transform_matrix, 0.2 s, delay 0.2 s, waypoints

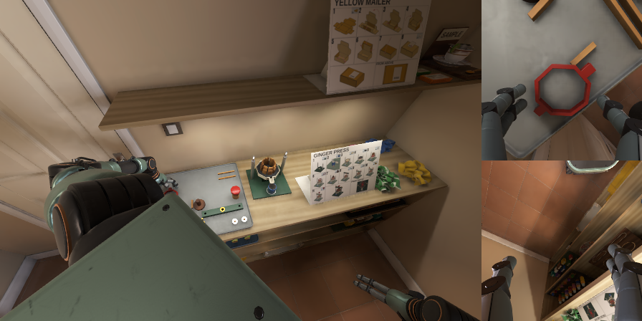R 420 -269 1036, 25 0 -97, 0 100 0, 126, tips 0 -75 146, 12 74 147, -12 74 147. L 193 668 914, 4 -11 -99, -99 -16 -2, 101, tips 0 59 145, 12 -58 147, -12 -58 146. Base. Head 41 48. Camera 111 54 1705, 50 44 -74, 66 -75 0
right matrix: -0.967 0.001 0.253 0.420 0.001 1.000 0.000 -0.269 -0.253 0.001 -0.967 1.036; gripper: 0.126; thumb: 0.000 -0.075 0.146; index: 0.012 0.074 0.147; middle: -0.012 0.074 0.147
left matrix: 0.157 -0.987 0.037 0.193 -0.981 -0.160 -0.107 0.668 0.112 -0.019 -0.994 0.914; gripper: 0.101; thumb: 0.000 0.059 0.145; index: 0.012 -0.058 0.147; middle: -0.012 -0.058 0.146
base: 0.000 0.000 0.000
head: 0.723 0.836

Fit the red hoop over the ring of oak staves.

right matrix: -0.967 0.001 0.253 0.420 0.001 1.000 0.001 -0.269 -0.253 0.002 -0.967 1.036
left matrix: 0.157 -0.987 0.037 0.193 -0.981 -0.160 -0.107 0.668 0.111 -0.019 -0.994 0.907; index: 0.012 -0.058 0.146; middle: -0.012 -0.059 0.146
base: -0.001 0.000 0.000
head: 0.721 0.837
